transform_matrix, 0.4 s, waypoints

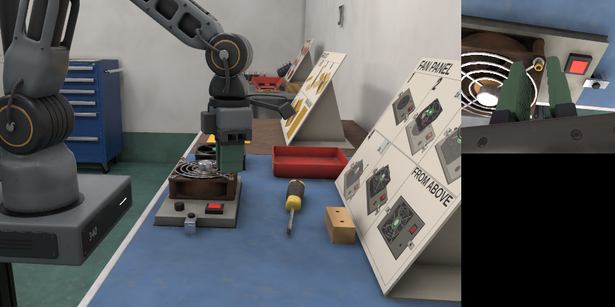R 440 -48 83, 0 0 -100, 34 -94 0, 20. Base. Camera 503 -768 288, -8 97 -25, 100 9 1
matrix: 0.939 0.344 -0.002 0.440 0.344 -0.939 -0.004 -0.048 -0.003 0.003 -1.000 0.083; gripper: 0.020
base: 0.000 0.000 0.000

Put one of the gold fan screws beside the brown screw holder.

matrix: 0.938 0.346 -0.002 0.443 0.346 -0.938 -0.004 -0.048 -0.003 0.002 -1.000 0.073; gripper: 0.017
